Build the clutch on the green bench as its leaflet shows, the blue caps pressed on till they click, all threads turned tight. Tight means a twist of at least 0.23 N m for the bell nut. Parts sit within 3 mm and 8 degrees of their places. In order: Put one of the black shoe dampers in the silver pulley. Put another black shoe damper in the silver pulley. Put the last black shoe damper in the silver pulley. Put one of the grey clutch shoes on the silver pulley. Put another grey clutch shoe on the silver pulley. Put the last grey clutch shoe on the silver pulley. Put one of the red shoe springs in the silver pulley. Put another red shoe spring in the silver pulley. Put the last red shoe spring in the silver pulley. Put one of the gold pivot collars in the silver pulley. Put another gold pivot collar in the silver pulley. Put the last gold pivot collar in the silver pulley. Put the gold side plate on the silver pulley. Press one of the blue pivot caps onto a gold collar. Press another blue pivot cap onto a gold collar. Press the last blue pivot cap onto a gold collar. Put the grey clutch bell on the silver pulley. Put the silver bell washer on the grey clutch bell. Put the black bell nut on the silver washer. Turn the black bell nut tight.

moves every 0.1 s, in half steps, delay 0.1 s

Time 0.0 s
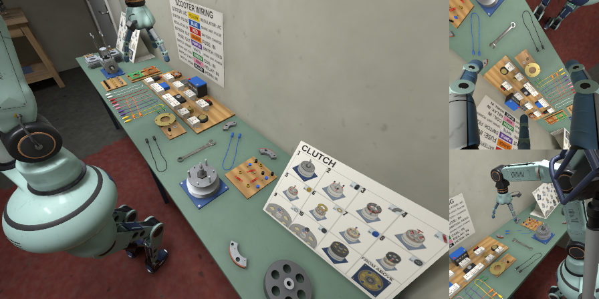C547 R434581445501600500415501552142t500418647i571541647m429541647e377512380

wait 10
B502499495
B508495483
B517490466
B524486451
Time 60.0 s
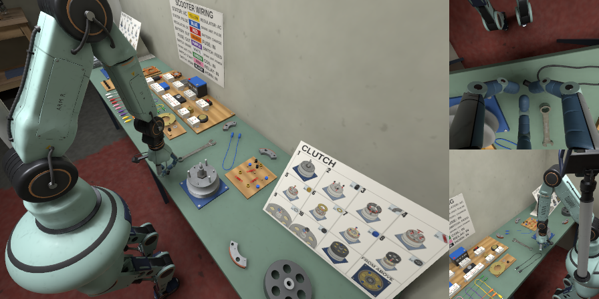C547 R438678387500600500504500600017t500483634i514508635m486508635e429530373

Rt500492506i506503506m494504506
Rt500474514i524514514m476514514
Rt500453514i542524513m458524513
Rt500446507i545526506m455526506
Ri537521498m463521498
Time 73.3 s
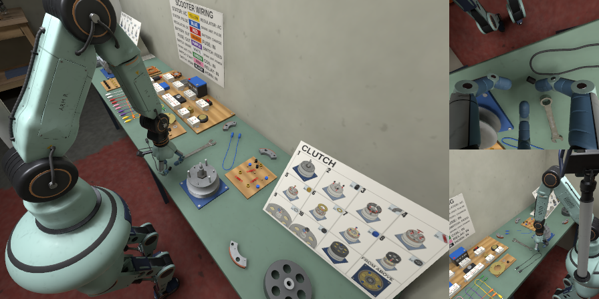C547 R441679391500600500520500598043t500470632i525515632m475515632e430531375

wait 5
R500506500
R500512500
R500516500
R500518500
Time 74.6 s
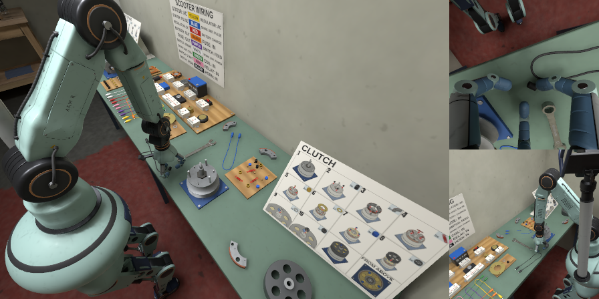C547 R441685391500600500520500598043t500470632i525515633m475515633e433537379

R500506500
R500502500
hold
hold
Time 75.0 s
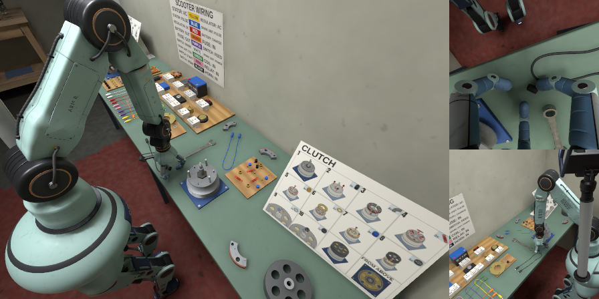C547 R441686391500600500520500598043t500470632i525515633m475515633e434537380

Rt500507500i495497500m505497500
Rt500502500i499499499m501499499
Rt500503499i496498498m504498498
Rt500503500i496497500m504497500
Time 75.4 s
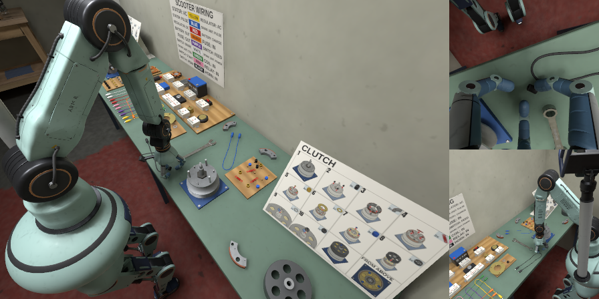C547 R441686391500600500520500598037t500473632i523513632m477513632e434537380

Ri496498501m504498501
Rt500503501i497498501m503498501
Rt500503500i496498500m504498500
Rt500503500i496498500m504498500
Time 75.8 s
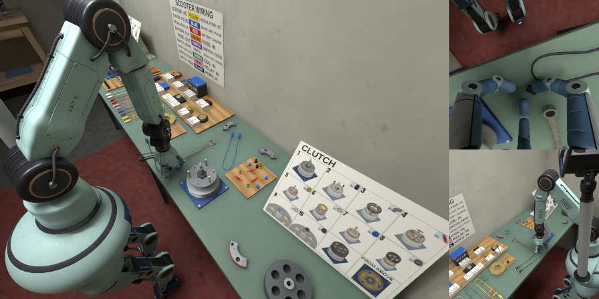C547 R441686391500600500520500598028t500477632i519511633m481511633e434537380

Rt500504500
Rt500499500i499500500m501500500
Rt500502499i496498498m504498498
Rt500502500i500499500m500499500
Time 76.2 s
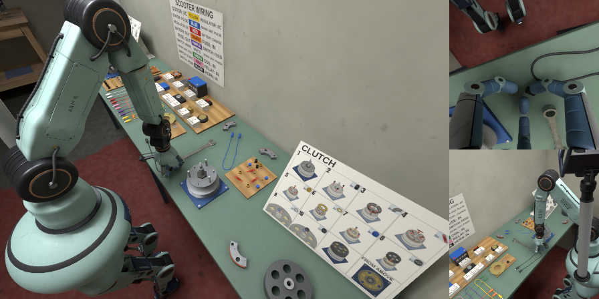C547 R441686391500600500520500598022t500479632i516509632m484509632e434537380

Rt500502500i498498499m502498499
Rt500503499i496498498m504498498
Rt500500501i501501501m499501501
Rt500500501
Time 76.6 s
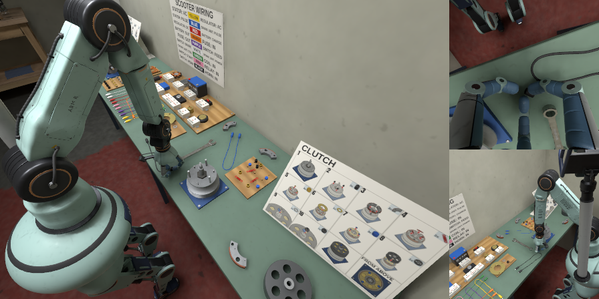C547 R441686391500600500520500598016t500482632i513507631m487507631e434537380

hold
hold
R500502500499500498500
R501504502
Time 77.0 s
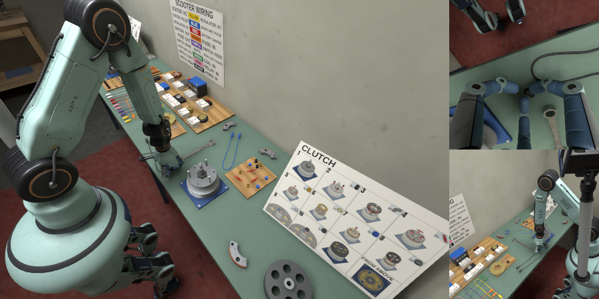C547 R441686391500600500520500598020t500482633i516509633m484509633e434537380

R501506502
R501506502
R500504500
R500502500
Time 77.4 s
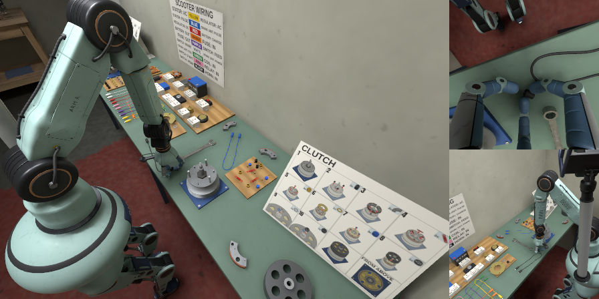C547 R441687392500600500520500598020t500482633i516509633m484509633e434538381

hold
hold
Ri498499501m502499501
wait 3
R500502500i498499501m502499501
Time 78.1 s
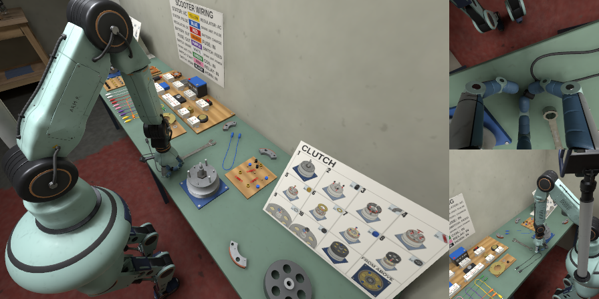C547 R441687392500600500520500598018t500482633i514508633m486508634e434538381

hold
Rm502499501
Ri498499501m502499501
hold
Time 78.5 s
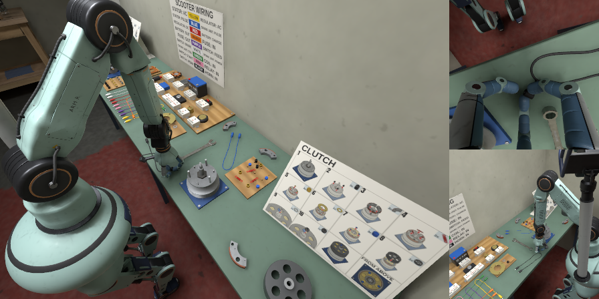C547 R441687392500600500520500598016t500482633i513507634m488507634e434538381

hold
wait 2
R500500500
R499498498
R499496498i498499500
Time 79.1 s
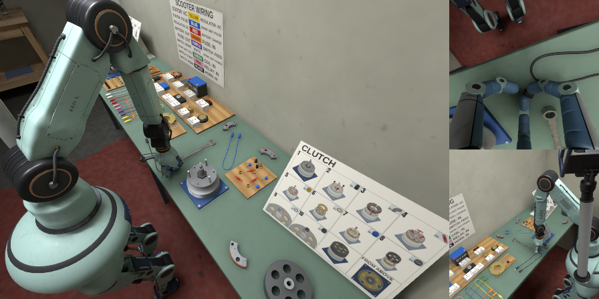C547 R441687392500600500520500598015t500482633i512507635m488507635e434538381

R500492500i498499500m502499500
R500486500
R498482501i498500500m502500500
R499482504497502503500m503500500
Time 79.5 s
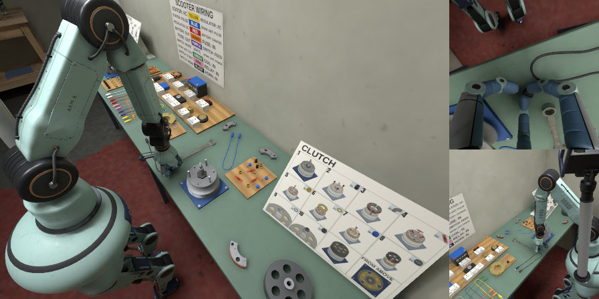C547 R441684392501600500520500598015t500482633i512506636m488507636e432536379

R499486511491504505500i497501500m503501500
R496486516485508504500i497501500m503501500
R495482520481512506500
R495482524477516507500
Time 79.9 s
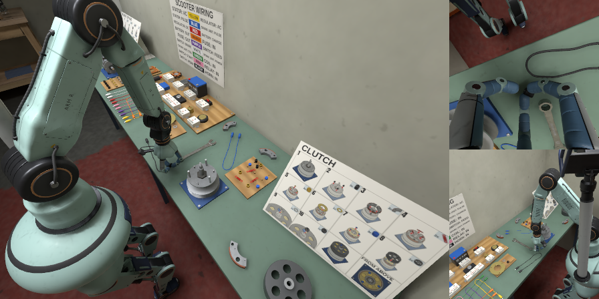C547 R440681394497599490525511596015t500482633i512508637m488508637e429535380

R495486526473518508500
R494488529472520510500
R494492529472518510500
R496496528474518512500
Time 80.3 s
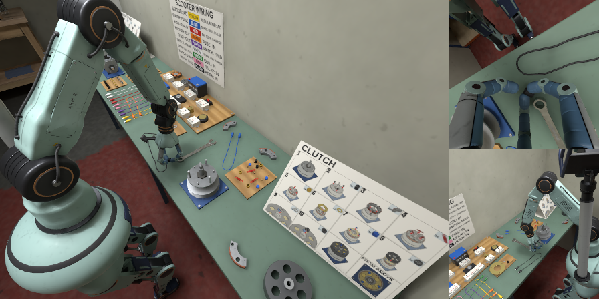C547 R439678400488595470537532587015t500482633i512508637m488508637e429539386

R496496528475518514500
R498498528475518514500
R498498530473518514500
R498498528475518515500
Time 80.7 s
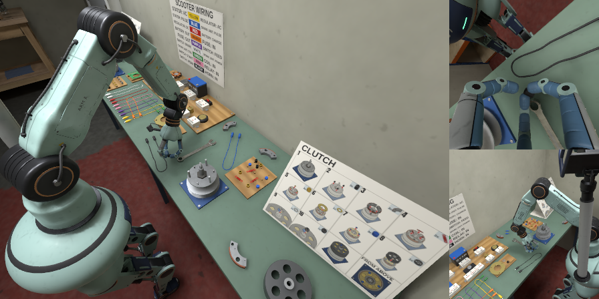C547 R438677406473585455544552573015t500482633i512508637m488508637e432549394

R498498528476520517500
R498500528476518517500
R498502528476518519500
R500504527478518519500
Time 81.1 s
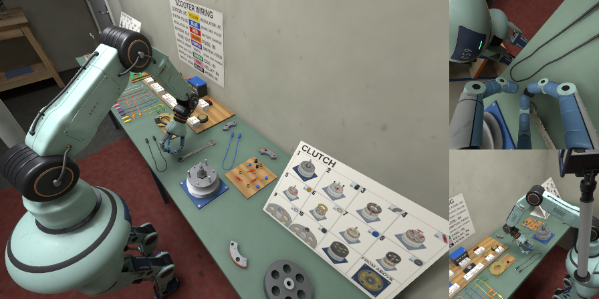C547 R437676412456571446545570555015t500482633i512508637m488508637e437562400

R501508527478518519500
R500514527479518521500
R500518527479520521500
R500520523483518520500
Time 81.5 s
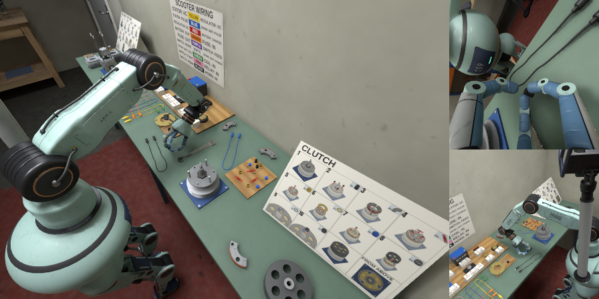C547 R437678418438554443540584536015t500482633i512508637m488508637e442580404

R501520516486514517500
R499516513489510513500
R501510510494508508500
R500506506497504505500
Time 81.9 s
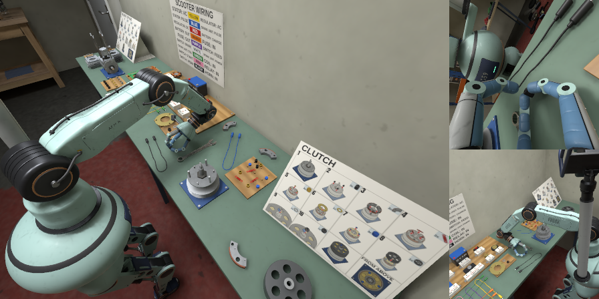C547 R436681421429543444534590526015t500482633i512508637m488508637e445593405

hold
hold
hold
R500502500
R500504500
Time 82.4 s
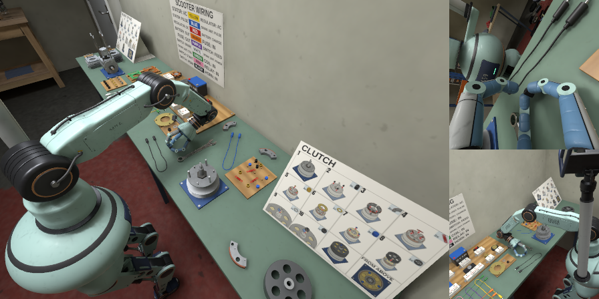C547 R436681421428542444533591526015t500482633i512508637m488508637e445594405

R500504500
R500504500
R500504500
R500504500
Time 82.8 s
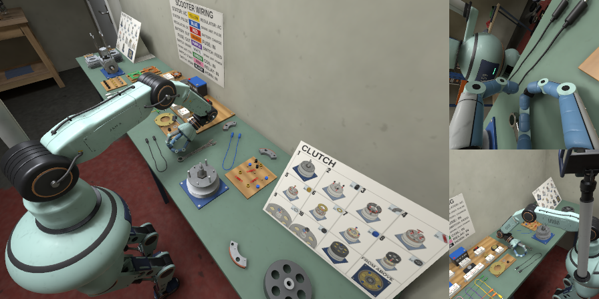C547 R436682421428542444533591526015t500482633i512508637m488508637e445595405

hold
R500502500
R500504500
R500504500
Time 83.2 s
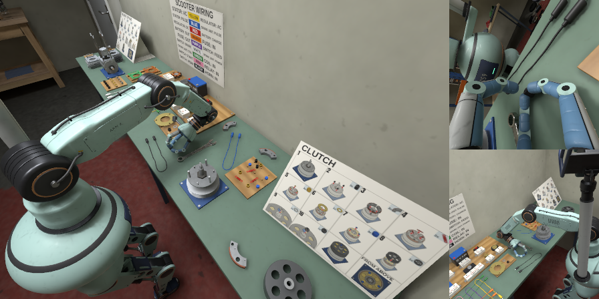C547 R436683421428542444533591526015t500482633i512508637m488508637e445596405

hold
R500502500
R500504500
R500504500i499498500m501498500
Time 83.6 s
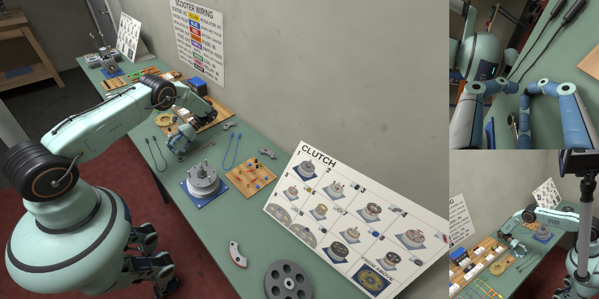C547 R436683421428542444533591526015t500482633i512508637m488507637e445596405

R500500500
Rm502499500
Ri498499500m502500500
Ri498500500m503501500
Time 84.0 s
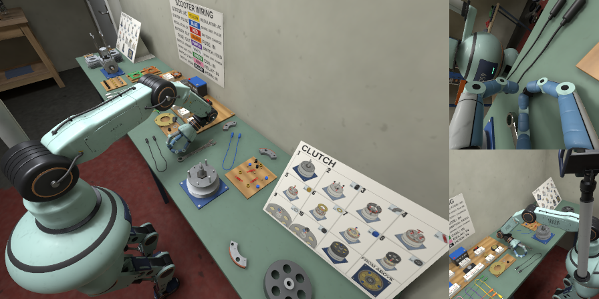C547 R436683421428542444533591526015t500482633i513506638m488506638e445596405

Ri497501500
hold
R500498500
hold
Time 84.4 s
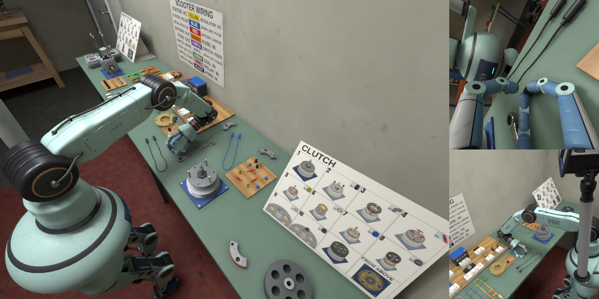C547 R436683421428542444533591526015t500482633i512507639m488507638e445596405

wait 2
Ri499499500m501499500
Ri500499500m500499500
Rt500498500i502501500m498501500
Rt500495500i504503499m496503499
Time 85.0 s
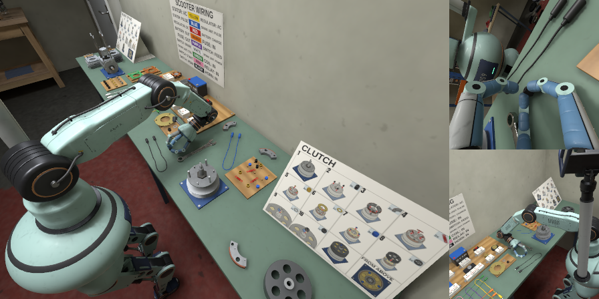C547 R436683421428542444533591526016t500481633i513507639m488507639e445596405

Rt500493500i510507497m490507497
Rt500498500i506504496m493504496
Rt500503500i503502495m496503496
Ri500501496m499501497
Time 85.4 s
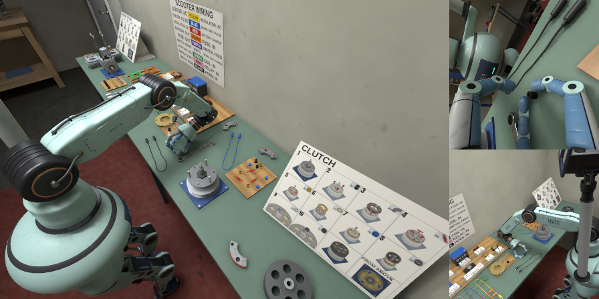C547 R436683421428542444533591526027t500477633i519510635m481510634e445596405

Ri499501496m500501497
Rm501501498
Ri499501499
hold
Ri499500500m501502500
Ri499500501
Ri498500501m501502501
R500498500t500501499i500501501m500501501
R500492500t500505497i496498498m505498498
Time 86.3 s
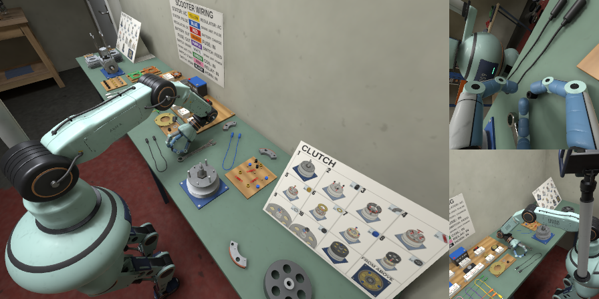C547 R436683421428542444533591526023t500480633i517510632m482510631e445596405

R500486500t500509495i492495495m509495495
R500482500t500509495i490494493m511493493
R500482500503502497500t500497502i502501503m498501503
R500490500508502491500
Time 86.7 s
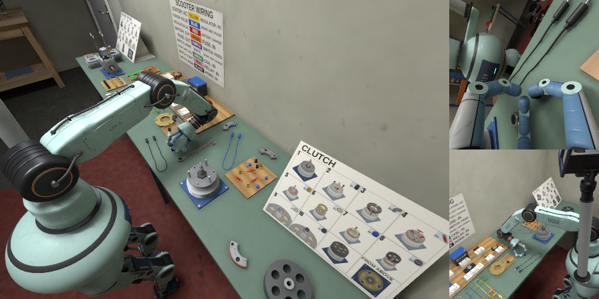C547 R436680421428542445534591526005t500489628i509505627m491505627e445591405

R500494500512502484500
R500494500517500479500
R501492502519500474500
R501492502521500471500
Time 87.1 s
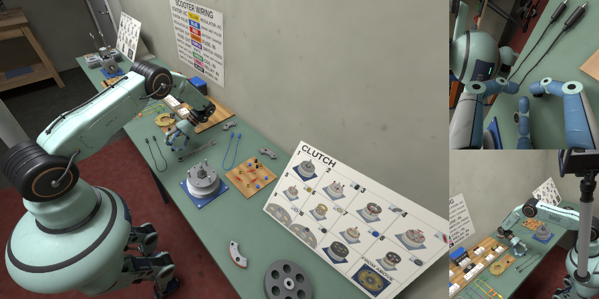C547 R437679421434557451545582535020t500482632i516509633m484509633e443577403

R501494502521500473500
R501494502521500473500
R500496500519500474500
R500498500519500474500
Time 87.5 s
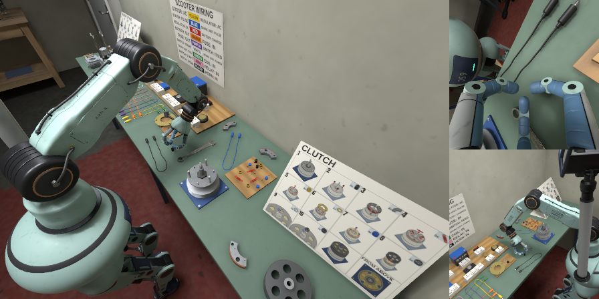C547 R437678422448576461561564546020t500482632i516509633m484509633e438562399

R500498500521500473500
R500500500521500471500
R500502500521500471500
R499504502521500473500
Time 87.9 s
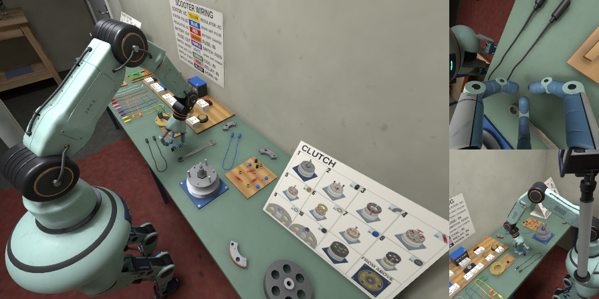C547 R437678422466590474572543555020t500482632i516509633m484509633e432550394

R498504501521500473500
R500504500519502472500
R500506500519500474500
R500506500518500476500
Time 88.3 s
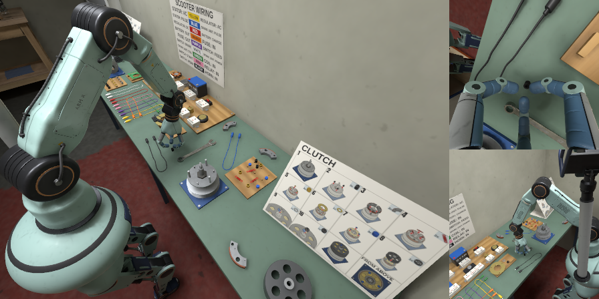C547 R438680423486598489579518559020t500482632i516509633m484509633e427542391

R502504499515500479500
R500504500512500484500
R498502501508500491500
hold
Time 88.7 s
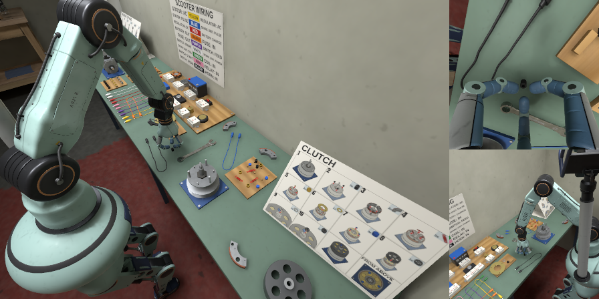C547 R438681424499600500580501560020t500482632i516509633m484509633e424539389

R500500500499500498500
hold
hold
hold
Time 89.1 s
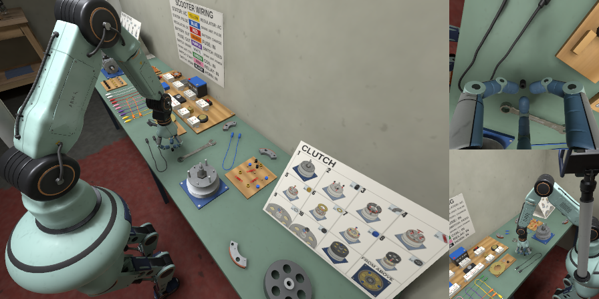C547 R438681424500600500580500560020t500482632i516509633m484509633e424539389

R501508498
R501516498
R499520498
R500522500
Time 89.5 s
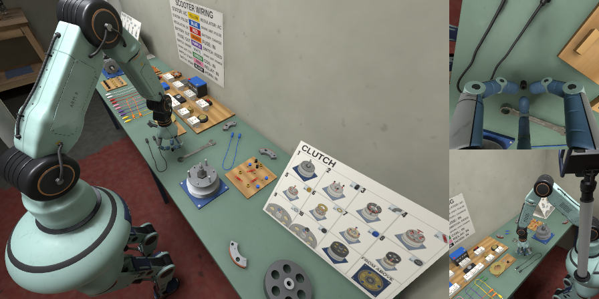C547 R438683423500600500580500560020t500482632i516509633m484509633e425541391

R500520500
R499516498
R500508500
hold
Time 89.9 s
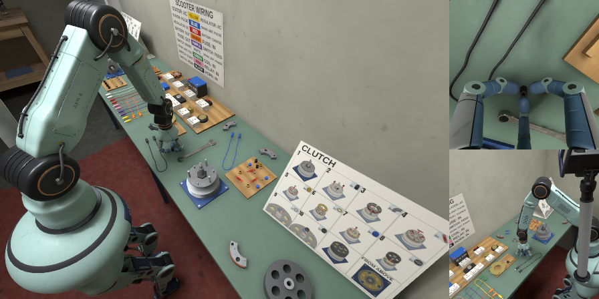C547 R438687423500600500580500560020t500482632i516509633m484509633e426544393

hold
Rt500505500i495497500m504497500
hold
Rt500505500m505497500
Rt500504500i495497499m505498499
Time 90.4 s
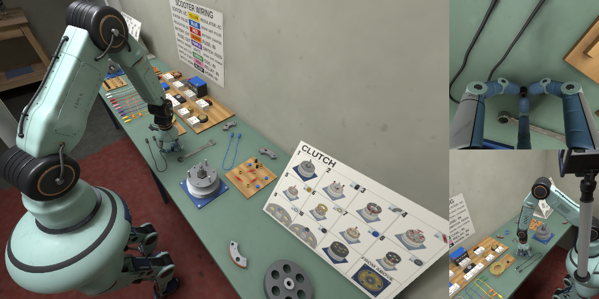C547 R438687423500600500580500560012t500486632i512507633m487507633e426544393

Rt500504501i495497500m505498500
Rt500499500i499499499m501500499
Rt500502497i496498496m504498496
Rt500504495i493496493m507496493
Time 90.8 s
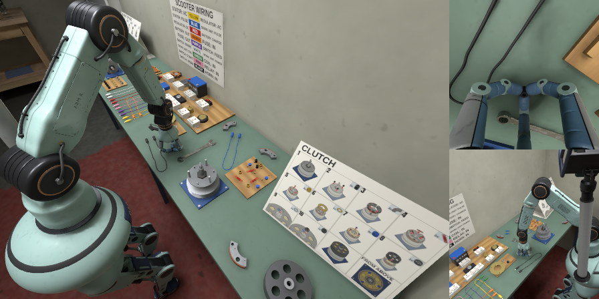C547 R438687423500600500580500560009t500487633i510506634m489506633e426543393

Rt500506495i491495493m509495493
Rt500505497m508495495
hold
R500494500
